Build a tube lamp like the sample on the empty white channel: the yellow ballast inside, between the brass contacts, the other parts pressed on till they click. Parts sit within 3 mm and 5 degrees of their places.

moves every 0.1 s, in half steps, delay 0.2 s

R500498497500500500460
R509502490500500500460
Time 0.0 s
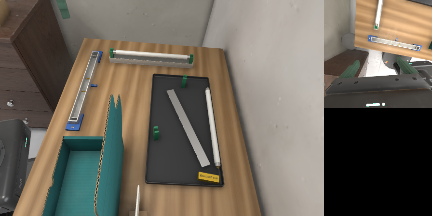C553 R433586402500600500525500403110e388493329

R524508476500498500460
R545514460500494500500
R562518443500488500480
R572522433500484500500
R575524430500480500500
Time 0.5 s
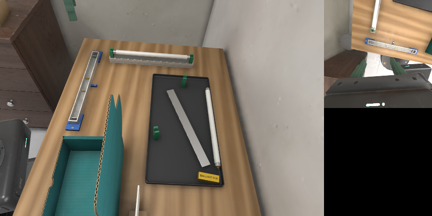C553 R442589395500600500530500404069e391493327

R576526428500480500500
R576526428500480497500
R575524430500478497500
R575524430499478499500
R576526428500478500500
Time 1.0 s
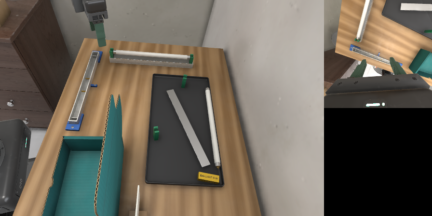C553 R462596376500600500547500412069e398494326

R573526429500478500500
R572524427499480499500
R572526427499482499500
R572526427500482497500
R572528427500482497500
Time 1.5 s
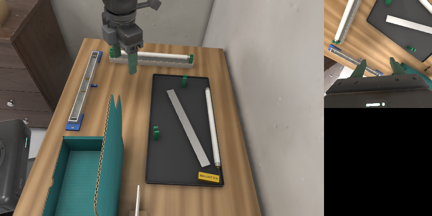C553 R483603357499600500563501423069e410497325

R570526426499480499500
R569528425499478499500
R566528425499476499500
R566528425500474500500
R566528425500472500500
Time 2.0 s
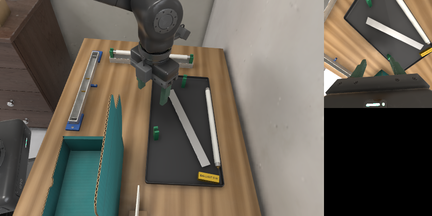C553 R502611337500600500578500437069e426502323

R564528423500472497500
R563528422500472497500
R563530422499472499500
R561530423499472499500
R561530423499472499500
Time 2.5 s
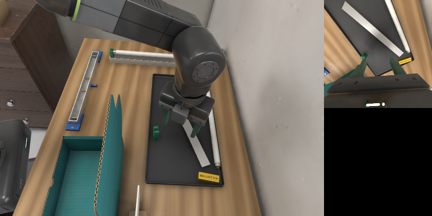C553 R520620316500600500592501460069e442511316

R560528425500474500500
R558526431500478500500
R544526446500484497500
R528528466500490497500
R513530482
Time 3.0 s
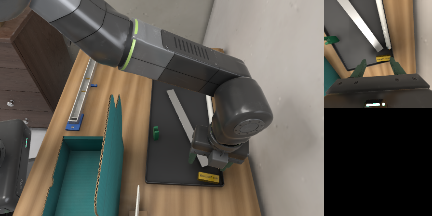C553 R536628297500600500598501481069e457523308

R504532496
R500522500
hold
R497500500
hold
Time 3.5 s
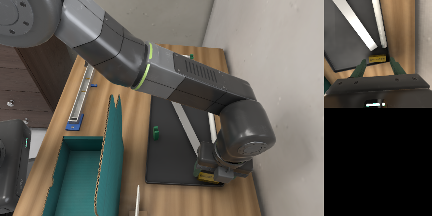C553 R538634295500600500598500483069e460527307

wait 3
R497496500
hold
hold
R497500503500500500492
R497506503
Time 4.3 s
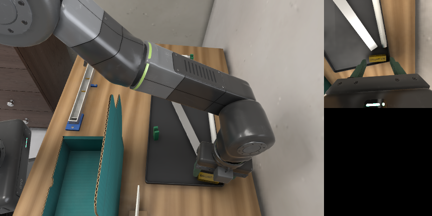C553 R538634295500600500598500483069e460527307

R497514503500498500500
R499518501
R497516500
R497508500
hold
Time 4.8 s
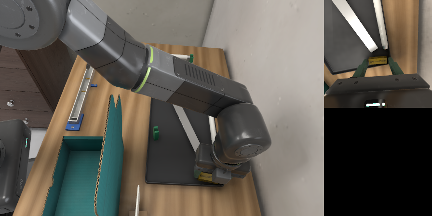C553 R538638295500600500599500484061e461528308

hold
R497498500500500500483
hold
hold
hold
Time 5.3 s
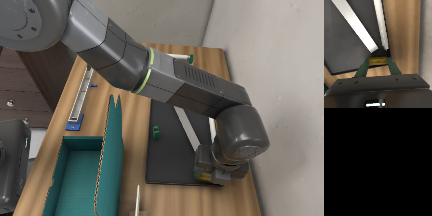C553 R538638295500600500599500483054e462528308

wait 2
R499478501500498500500
R496458504500494500500
R485444516500482500500
R473446532500470500500
R460460553500464500500
R449476568500462500500
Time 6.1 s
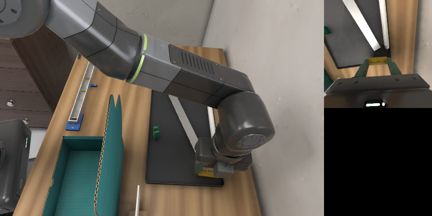C553 R535628298500600500600500496054e456522309

R444486571500462500500
R442488569500462500500
R440488572500462500500
R437488575500464500500
R430490577500466500500
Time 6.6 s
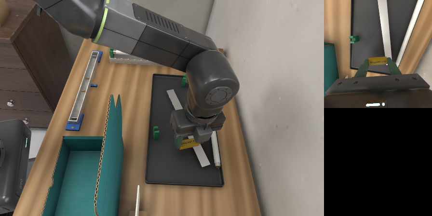C553 R521624317500600500595500532054e444513318

R426492579501466501500
R424494577501466501500
R424496574500464500500
R424496572500464500500
R424498569501462501500
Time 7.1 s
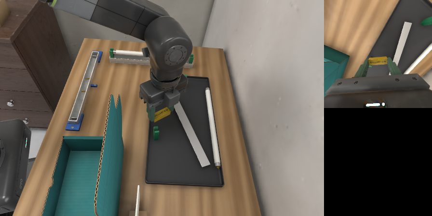C553 R501622338500600500579500561054e430505326

R420500565501462501500
R415500564500464500500
R411500562500466500500
R409504558501466501500
R410506551501464501500
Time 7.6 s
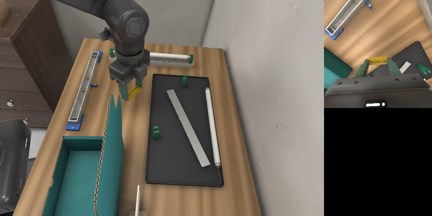C553 R479622356501600499553500585054e416500331

R413506545501464501500
R416506539501464501500
R418506536501464501500
R417506535500464500500
R421508534500468500500
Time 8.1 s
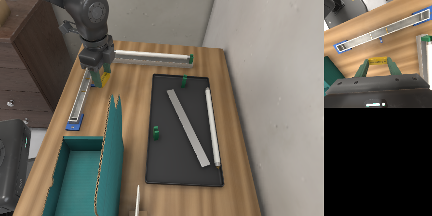C553 R455624369500600500522500598054e404497333

R439514526501476501500
R462522515501486501500
R483528506
R496530502
R500520497
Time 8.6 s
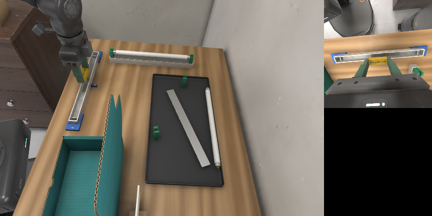C553 R441629375500600500503500600054e399497337

hold
hold
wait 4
R501500499
hold
hold
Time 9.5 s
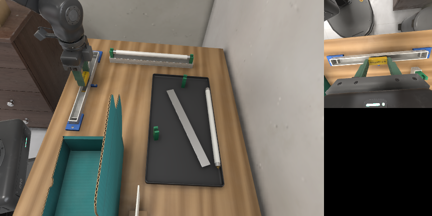C553 R441632375500600500503500600054e401498339

R500498497
hold
R500500497498500496500
R499504499499500489500
R497508500501498484500
R499508499
R501510499501500496500
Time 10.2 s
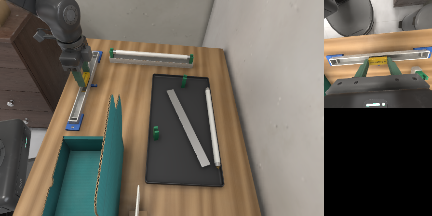C553 R441633374507600500503500600054e399498340

R501510499
R501510499
R500508497
hold
R500500500
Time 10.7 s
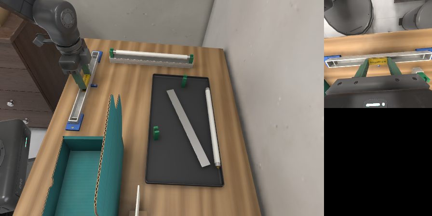C553 R442636374509600500503500600054e400499342

R500502500
R499502499499500501500
hold
R499506499499500507500
R499510499501500514500
R500512497499500513500
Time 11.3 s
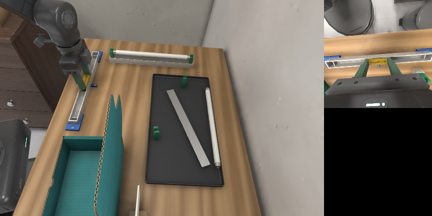C553 R441636375508600500502500600054e401499342

R501512499499500507500
hold
hold
R500500500500500500510
R500500500500500500509
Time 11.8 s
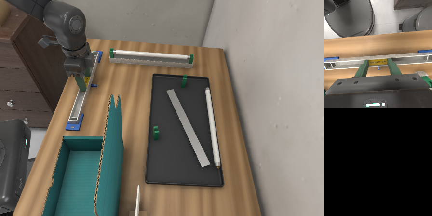C553 R442638374500600500503500600054e404501344

hold
hold
hold
hold
hold
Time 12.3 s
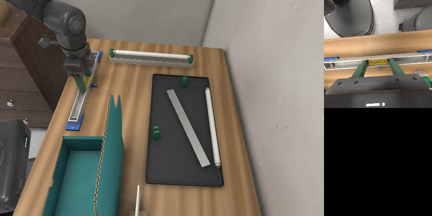C553 R442639375500600500503500600063e404501344

hold
R500478497500502500500
R503456494500506500500
R518446484501518501500
R538448473500530500481
R562458459500532500500
R580472451500532500500
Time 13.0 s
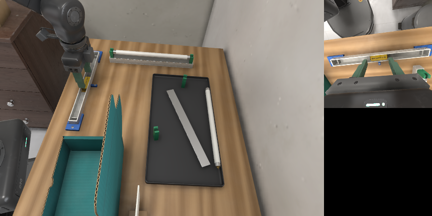C553 R444630372500600500512500599063e401497335

R591486448500534500500
R595494449499534499500
R597498450499534499500
R595500449499536499500
R595500449500536500500
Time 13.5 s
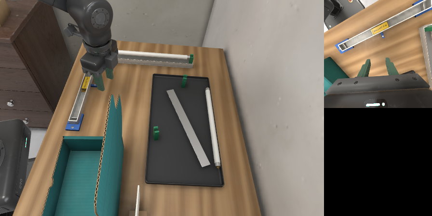C553 R467624360500600500543500591044e412499331

R595500449500536500500
R595502449499534499500
R594506447499530499500
R592508446499530499500
R592510446499534499500
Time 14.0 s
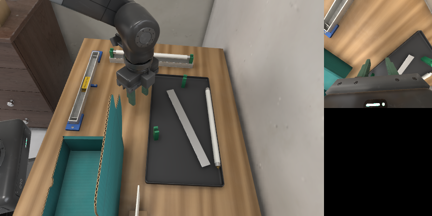C553 R494624346499600500570500572044e429505329

R590512449499536499500
R587514449500536497500
R584514449501534499500
R577514454500530500500
R558518466499520499500
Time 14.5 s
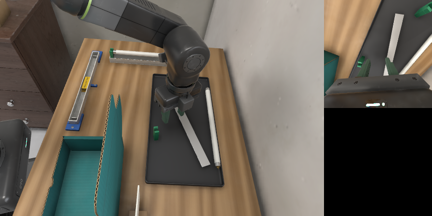C553 R519628332500600500589500546044e446516324

R534522480499512499500
R514526491
R503530497
R499518499
R497506500
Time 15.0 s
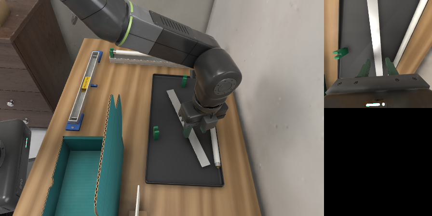C553 R530634326499600500595501533044e455523323

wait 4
R497498500
hold
R497498500
hold
hold
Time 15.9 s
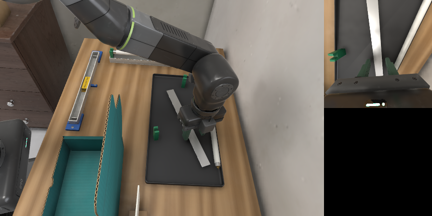C553 R530636326500600500594501533044e455524323

R497506500
R497514500
R499516501
R499514501
hold
R499500499
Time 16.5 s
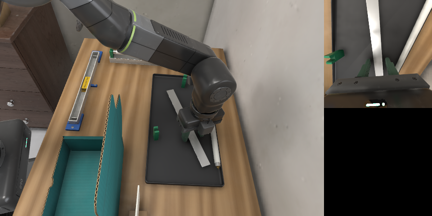C553 R530640326499600500594501533044e456525324

R499498499501500499470
hold
hold
hold
hold
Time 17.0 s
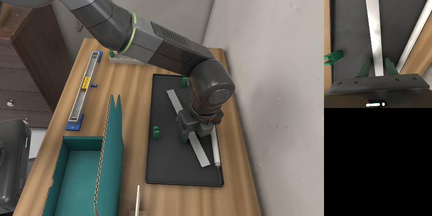C553 R530640326500600500594500533043e456525324

hold
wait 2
R497480500
R496458502500502500500
R483444509500508500500
R468444520500514500500
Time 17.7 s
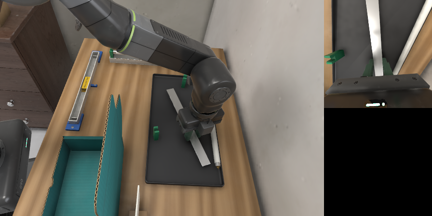C553 R530636326500600500595500532025e454523323

R446456535500520500500
R427472547499524501500
R416480556499522501500
R413484557500520500500
R412488555501518501500
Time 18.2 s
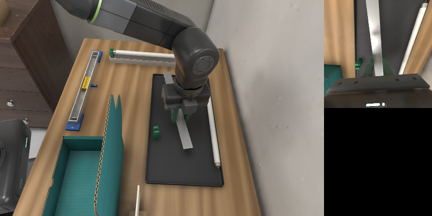C553 R515626336500600499599500515025e440512327

R411490554501514501500
R411494554501510501500
R408498551500510500500
R406498547500510500500
R401498540501508501500
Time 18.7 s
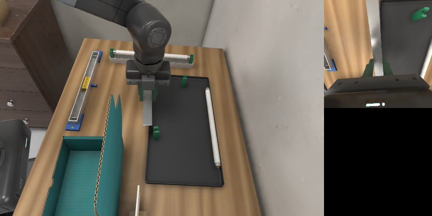C553 R490624351500600500600500501025e424504331

R400500530
R398500523
R397498518
R397500512
R396500511
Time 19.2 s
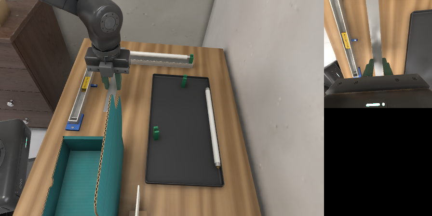C553 R463624359500600500600500498025e407497330

R396500511
R403500509
R415502507
R441510506
R466520504
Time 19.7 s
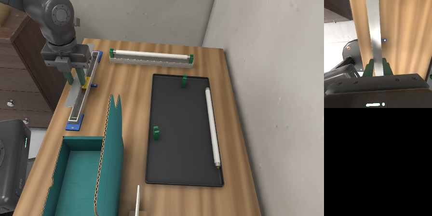C553 R436624362500600500600500498025e393493325

R486528503
R497528500
R501518499
hold
hold
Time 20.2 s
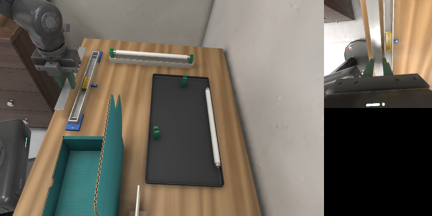C553 R432631363500600500600500498025e394494330

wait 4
R501500499
hold
hold
hold
R510502498500500503500
R524506497500502508500
R532508497501502511500
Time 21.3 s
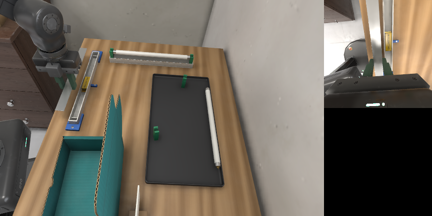C553 R432631362499600500600501498025e395495330

R535510497501500514500
R528512499
R518514498500500503500
R507510498
R503508500
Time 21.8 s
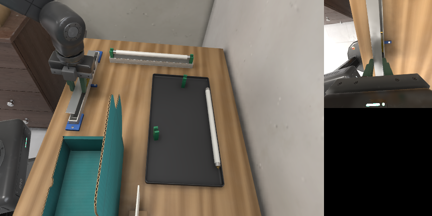C553 R440634362490599500599510497025e404498335

R503504500500500500500
hold
R501500499
R501500499501500496500
R501502499501500487500
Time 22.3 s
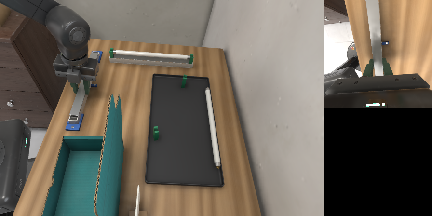C553 R441635362490599500599510497025e405498336

R499504499499500480500
hold
R499500499
hold
hold
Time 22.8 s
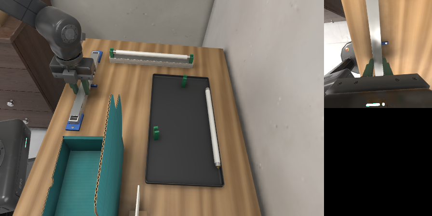C553 R441636362500600500600500497025e403498336

R499500499500500500510
R499500499500500500507
hold
hold
hold
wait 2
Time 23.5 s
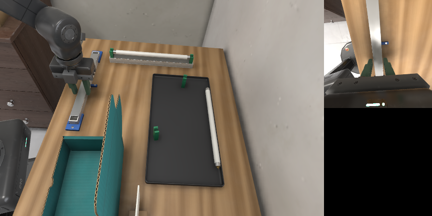C553 R441636362500600500600500497032e403498336

R501492499
R500484497500500500478
R499488499
hold
hold
hold
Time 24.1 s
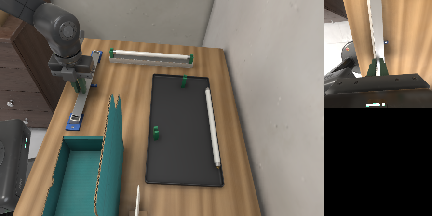C553 R441634362500600500600500497010e401497335

R501508499
R501516499
R501522499
R503528500
R504528498
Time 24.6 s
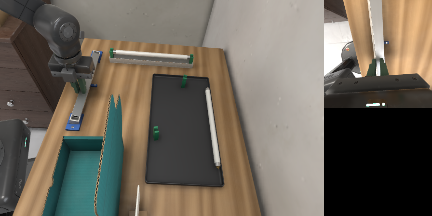C553 R441635362500600500600500497010e402497335

hold
hold
hold
hold
R507510498
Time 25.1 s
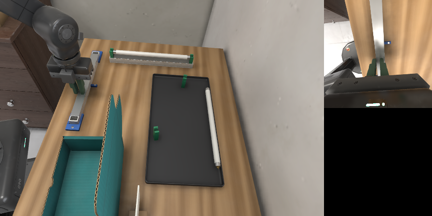C553 R440636362499600500600501497010e402498336

R501496499
R501480499500504497500
R505466494499508499500
R516460488497518500500
R527462482494528503529
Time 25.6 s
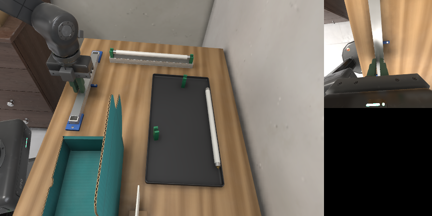C553 R440632362499600500600501494010e399496332

R543472477493532505500
R555484472493534505500
R566488466494534503500
R575488462494534503500
R577486462493534505500
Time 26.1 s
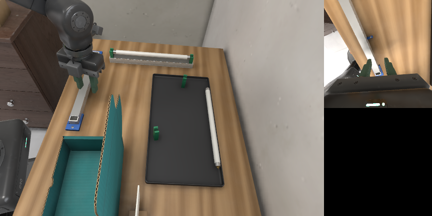C553 R453625355495600495594503466039e404496329

R577486462493534505500
R579484461494534503500
R577486460494534503500
R576488458493534505500
R572490457493534505500
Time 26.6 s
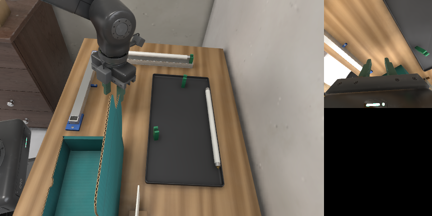C553 R475621345489599493578504437039e417500328

R563492457494534503500
R556496459494534503500
R552496461494534503500
R551496462492534503500
R549496461493534505500
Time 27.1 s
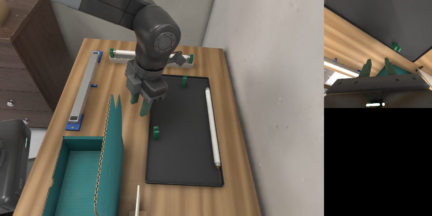C553 R492619334482598492553503415039e431506326

R548500462494530503500
R537508471496522502500
R522518482497512500500
R509526490
R503528497500502500500
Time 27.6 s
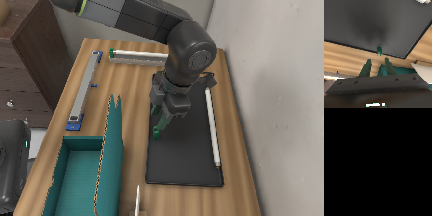C553 R503621326477597493531500405039e441512323

R499518501
R497506500
hold
hold
hold
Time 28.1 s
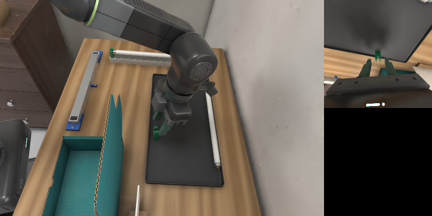C553 R504625325477597493531500405039e443513324

hold
hold
R497498500
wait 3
R497500500500506500500
R497504500500516500500
R497508497500516500500
R497510497
R496510499
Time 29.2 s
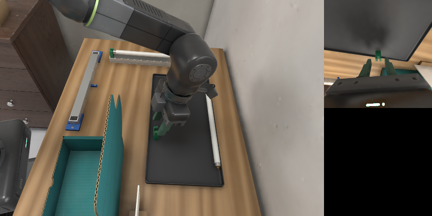C553 R504626326476597495523500403039e444514323

R496510499
R496510499
R496510499
R496510499
R496510499
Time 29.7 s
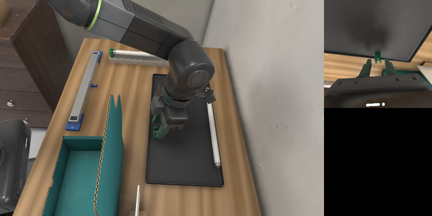C553 R503629325476597495522500402039e445514324

R496510499
R496510499
R496510499
R496508499
hold
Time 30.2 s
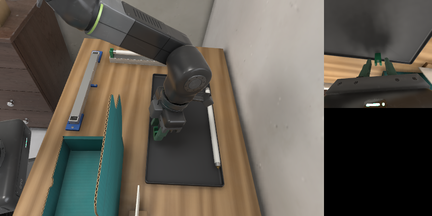C553 R502633325476597495522500402039e446515324

hold
R499498499500500500471
hold
hold
hold
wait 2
